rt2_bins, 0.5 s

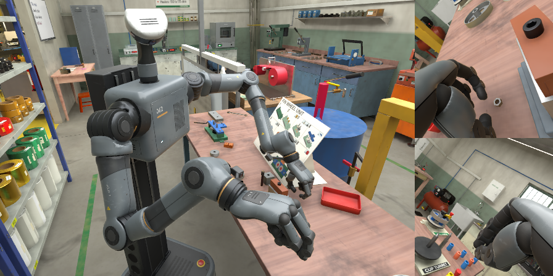R 608 -337 1118, 63 -14 -77, 75 -16 64, 0, tips 16 41 123, 24 52 125, 6 50 124, -13 41 61. L 582 164 848, 4 -2 -100, -87 49 -4, 11, tips 18 -27 108, 26 -66 109, 6 -44 75, -13 -40 66. Base. Camera 592 -673 1485, -39 81 -44, 91 42 -3

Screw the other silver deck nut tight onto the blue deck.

0 128 128 128 128 128 128 255 128 128 128 128 128 128 128 128 128 128 128 128 131 121 126 128 126 194 226 128 128 128 128 128 128 128 128 128 128 128 128 128 128 128
